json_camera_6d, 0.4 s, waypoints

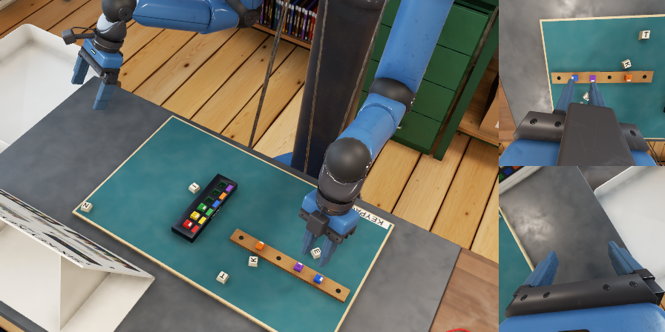R -376 -175 1332, -43 77 48, -62 -63 46, 94. L 128 165 1080, -17 79 59, -73 -50 46, 30. Base. Camera 1015, 6 -65 -76
{"right": {"position": [-0.376, -0.175, 1.332], "rotation": [-0.654, 0.102, -0.750, -0.624, -0.633, 0.458], "gripper": 0.094}, "left": {"position": [0.128, 0.165, 1.080], "rotation": [-0.661, 0.356, -0.660, -0.731, -0.501, 0.462], "gripper": 0.030}, "base": [0.000, 0.000, 0.000]}

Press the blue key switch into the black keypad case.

{"right": {"position": [-0.376, -0.174, 1.332], "rotation": [-0.654, 0.103, -0.749, -0.624, -0.633, 0.458], "gripper": 0.094}, "left": {"position": [0.141, 0.194, 1.093], "rotation": [-0.515, 0.626, -0.585, -0.855, -0.424, 0.298], "gripper": 0.030}, "base": [0.000, 0.000, 0.000]}
